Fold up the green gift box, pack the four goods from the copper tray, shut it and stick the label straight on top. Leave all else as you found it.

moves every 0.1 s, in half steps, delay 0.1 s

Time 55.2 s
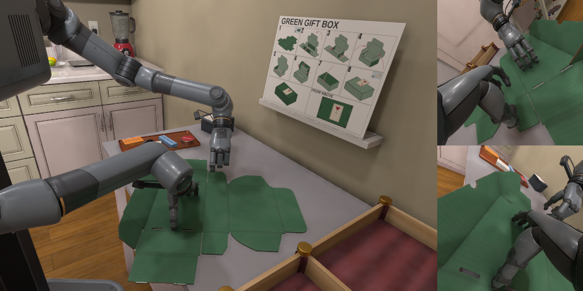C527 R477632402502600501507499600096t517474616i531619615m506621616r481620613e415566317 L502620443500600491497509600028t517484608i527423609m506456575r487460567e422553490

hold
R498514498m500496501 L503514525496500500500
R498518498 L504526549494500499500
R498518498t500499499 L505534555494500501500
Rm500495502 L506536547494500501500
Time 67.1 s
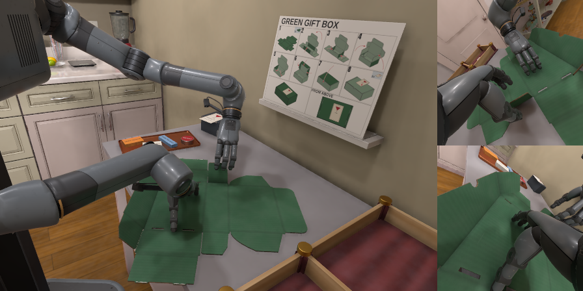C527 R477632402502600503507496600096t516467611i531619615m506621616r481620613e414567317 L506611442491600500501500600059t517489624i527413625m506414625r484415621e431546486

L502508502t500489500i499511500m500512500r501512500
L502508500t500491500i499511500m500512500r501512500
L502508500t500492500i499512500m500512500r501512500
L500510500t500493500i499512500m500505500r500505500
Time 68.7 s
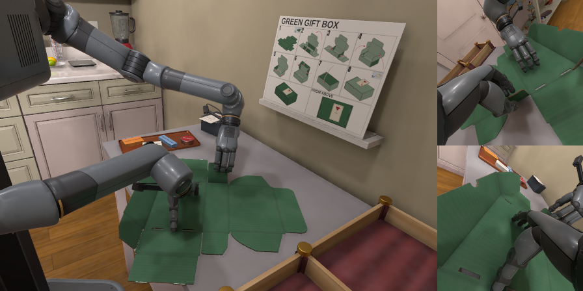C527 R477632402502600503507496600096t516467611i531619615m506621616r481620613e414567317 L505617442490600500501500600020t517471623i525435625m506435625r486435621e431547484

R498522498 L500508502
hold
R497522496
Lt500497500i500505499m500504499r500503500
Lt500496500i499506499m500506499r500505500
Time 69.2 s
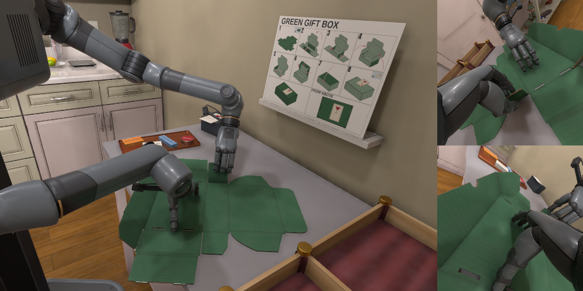C527 R477632403503600504507496600096t516466610i531619615m506620616r481620613e414567317 L505618442490600500501500600020t517471623i525435625m506435625r486435621e431548484

Li499506500m500506500
Rm500494504 Lt500496500i500504500m500505500r500505500
Li500504500m500505500r500505500
Rt501500500 Lt500497500i500505500m500505500r500505500
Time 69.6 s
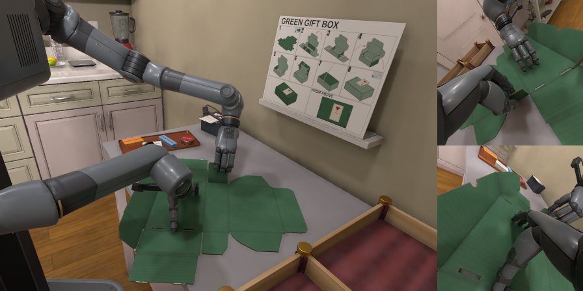C527 R477632403503600504507496600096t516466610i531619615m506620616r481620613e414567317 L505618442490600500501500600008t517467623i524442625m506442625r486440621e431548484

Lt500497500i500505500m500505500r500505500
Lt500496500i500505500m500505500r500505500
Lt499500500i500502500m500501500r500505500
Rm500495503 Lt501490496i500506497m500503498r501506500
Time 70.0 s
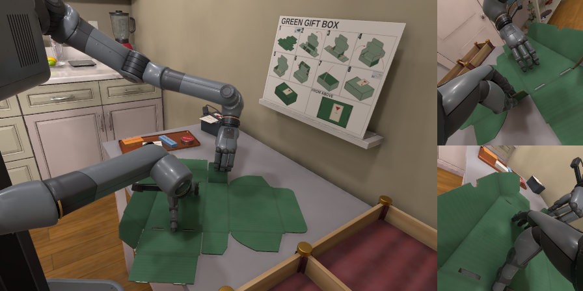C527 R477632403503600504507495600096t516466610i531619615m506620617r481620613e414567317 L505618442490600500501500600002t517465624i524447625m506446625r487446621e431548484

Lt502479492i499511495m500505497
Lt504472488i499514493m500507496r500505498
L502504502500500498500r500506497
L498502504500500486500i499514493m500508496
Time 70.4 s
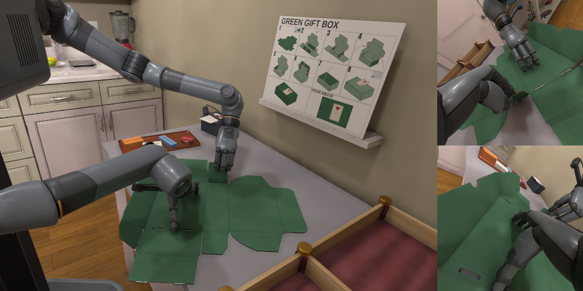C527 R477632403503600504507495600096t516466610i531619615m506620617r481620613e414567317 L505618442491600500502500600000t517463623i524449624m506447624r487449622e430548484

L490500503501500474500i499514494
L484496502500500468500
L480496502498500466500
R499522494 L478498501500500464500
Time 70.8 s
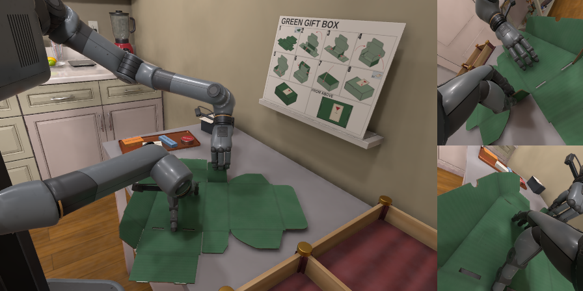C527 R477632403503600504507495600096t516466610i531619615m506620617r481620613e414567317 L503617442507600500502500600000t517463623i524448624m506448624r487451621e422551492

L476498501500500464500e430508546
L476500501498500464500e431506540
L474502501498500464500t504474488i499515493r500502499
L472504501500500464500
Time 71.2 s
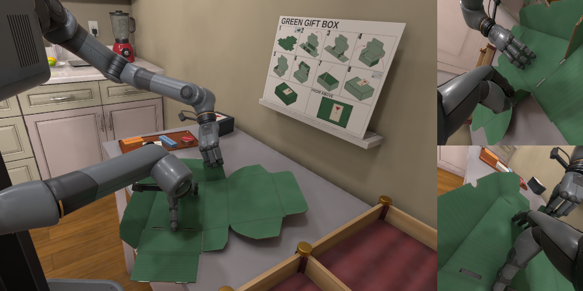C527 R477632403503600504506495600096t515466610i531619615m506621617r481620613e415567317 L499616442535594500501500600000t516463623i524448624m506448624r487452620e407553501

Rm500493503 L472508499500502466500
L472510501500502470500
L470512500501500478500
Rt502500501 L474514501501500490500
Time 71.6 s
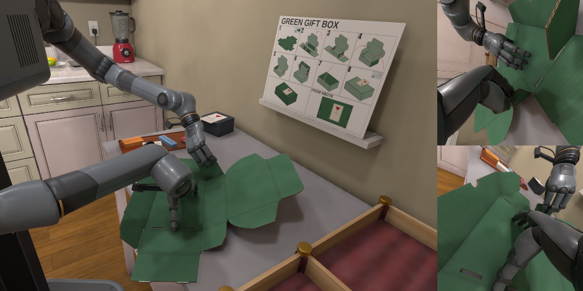C527 R477632403503600504505496600096t515466610i531619615m506621616r481620613e415567317 L493615442560580499501500600000t516462623i524448624m506448624r487452620e390555506

L478514501500500498500
Rm500492503
Lt505474488m500506497r500500501
Rt502499499 L498514502
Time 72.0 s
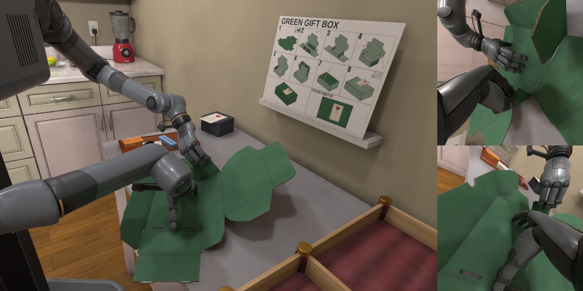C527 R477632403503600504505496600096t516467611i531619615m506621616r481620613e415567317 L490615442563578499501500600000t516462623i524448624m506449624r487453620e387555507

hold
Rm500491504 L498514502t506474488r500502499
L492514499500494504500
Rt502500501 L482514498498488504500
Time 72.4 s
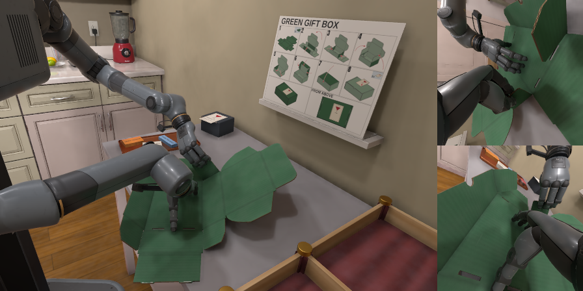C527 R477632403503600504506496600096t516465609i531619615m506620616r481620613e415567317 L490615442563578499501500600000t517462623i524448624m506449624r487453620e386556506

L476516497496492501500
L472518499496500503500
L472522501496504503500
L474526499496504503500
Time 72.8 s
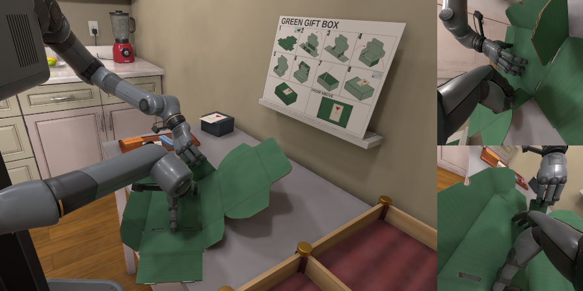C527 R476632403503600504505496600096t516466610i531619615m506621616r481620613e415567317 L485615442564577499497503600000t517462623i524448624m506449624r487453620e381555507

Rm500491505 L480526500r500501500
Lt504475489r500502499
hold
hold
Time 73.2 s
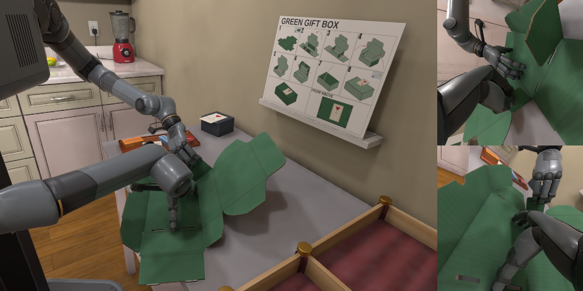C527 R477632403503600504505496600096t516466610i531619615m506621617r481620613e415567317 L483615441565576497499505600000t516462623i524448624m506449624r487452620e379555508

L496522501500494500500
L496522500501490492500
L494522497501490488500
L494522499502490486500
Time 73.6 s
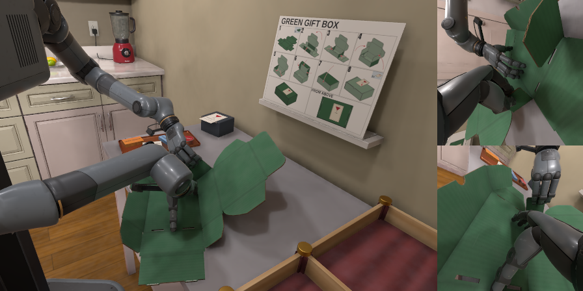C527 R477632403503600504505496600096t517466610i531619615m506620617r481620613e415567317 L483615441568573500495505600000t516462623i524448624m506448624r487451621e376557505

L488522501503492478500
Rt501499500m500490504 L480524500503496472500
L476526499503500472500
L476526501505500476500
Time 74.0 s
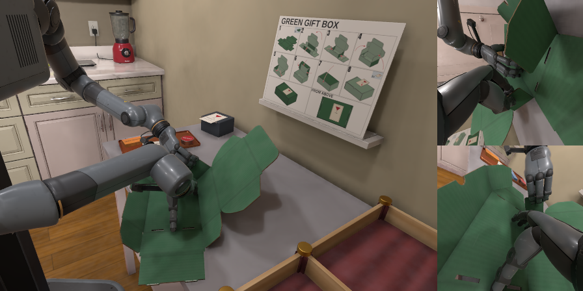C527 R477632403503600504505496600096t517466610i531619615m506621617r481620613e415567317 L480616441580560505491504600000t516462622i524448624m506448624r487450621e365562499

Rt500499499 L486522500504500486500
L496518501
hold
Rm500491503
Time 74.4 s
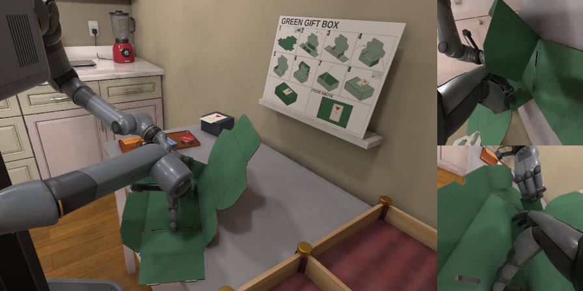C527 R477632403503600504505496600096t516466610i531619615m506620617r481620613e415567317 L477617441587548506492503600000t516462623i524448624m506448624r487450621e359563497

L500514502499498506500
L498514502496500518500t504477490i499514494
L496514501494502530500t504478491i499513494
L494516503494502533500
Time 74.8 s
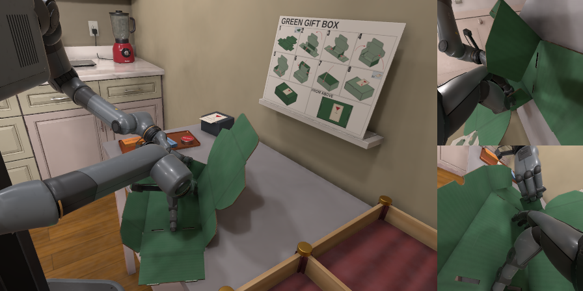C527 R477632403503600504506495600096t516465609i531619615m506620616r481620613e415567317 L477617441585552505492504600000t516462623i524448624m506448624r487450621e360562498

R503520492m500491504 L488520502492502535500t504478491i499512495m500506497r500503498e527482526
R501508492494510503500 L484524502492502533500i499511495m500505498r500505498e525482523
R497492492496516503500 L484524502492502529500e527480526
R495472493496516503500 L484524502493502523500e523480523
